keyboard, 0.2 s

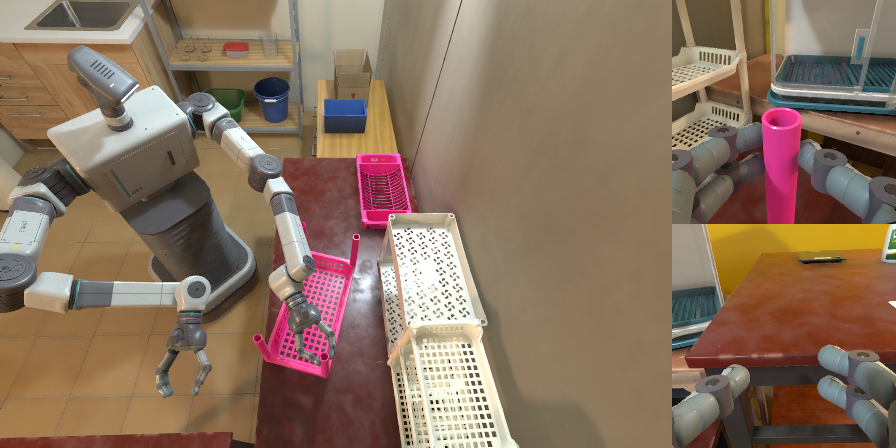R -351 883 138, 4 26 -96, -100 -1 -4, 46, tips 0 -32 145, 12 31 147, -12 31 147. L -12 913 221, 48 23 -85, -88 5 -48, 17, tips 0 16 145, 12 -19 146, -12 -18 146. Camera 1138, 2 81 58, 100 -3 0

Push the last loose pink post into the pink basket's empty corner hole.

L> f6 x15 thumb 0 -7 -7 index 0 6 -5 middle 0 6 -5
